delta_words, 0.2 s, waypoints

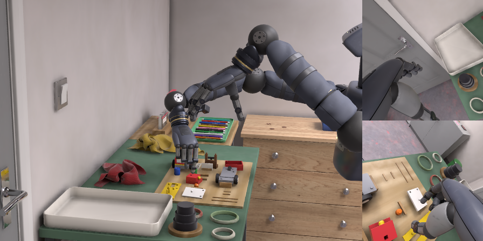R 38 615 1867, 1 100 0, 33 0 -94, 24, tips 15 19 125, 15 74 126, 6 43 74, -10 40 66, -22 39 59. L 96 350 1472, 0 100 0, 100 0 -6, 96, tips 15 12 123, 21 -106 124, 4 -106 125, -13 -107 122, -28 -104 102. Camera 1550, 0 24 97, 100 -2 0

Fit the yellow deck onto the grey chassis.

R left 47 down 14 near 44 cw 20 tipleft 1 open 1t500500500i500500500m500500500r500500500l500500500 L right 0
